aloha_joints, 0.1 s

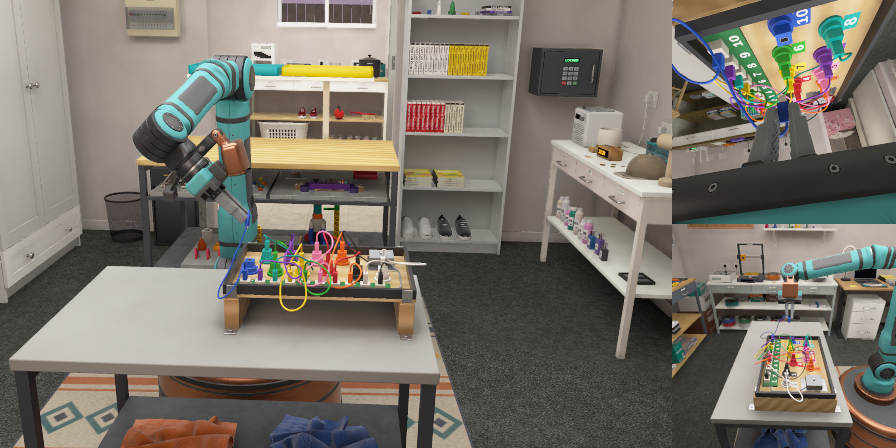R joints -19 -2 105 45 84 -102, 540 327 201, -27 66 -70, -92 -39 -1, 12. Camera 1610 1023 568, -87 -39 -29, -42 91 2
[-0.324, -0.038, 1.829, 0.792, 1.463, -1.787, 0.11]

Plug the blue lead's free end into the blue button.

[-0.298, -0.028, 1.961, 0.935, 1.434, -1.922, 0.00]
